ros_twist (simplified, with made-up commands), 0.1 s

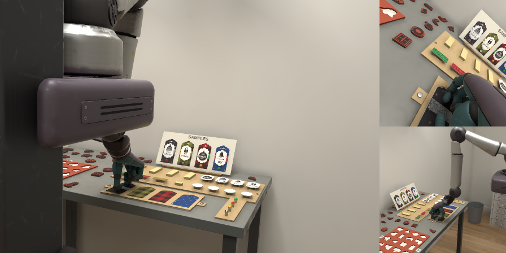R 477 171 -3, 0 2 -100, 100 6 0, 11, tips 18 28 107, 18 65 108, 7 44 71, -10 41 63, -21 40 57. Base. Camera -393 -373 348, 92 36 -15, 37 -93 6

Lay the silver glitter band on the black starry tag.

twist: {linear: {x: 0.001, y: -0.001, z: 0.004}, angular: {x: -0.01, y: -0.21, z: 0.00}}
gripper: {position: 0.012}
thumb: {thumb_x: 0.000, thumb_y: 0.000, thumb_z: 0.000}
index: {index_x: 0.000, index_y: 0.000, index_z: 0.000}
middle: {middle_x: 0.000, middle_y: 0.000, middle_z: 0.000}
ring: {ring_x: 0.000, ring_y: 0.000, ring_z: 0.000}
little: {little_x: 0.000, little_y: 0.000, little_z: 0.000}
cmd_vel: {linear: {x: 0.000, y: 0.000}, angular: {z: 0.00}}
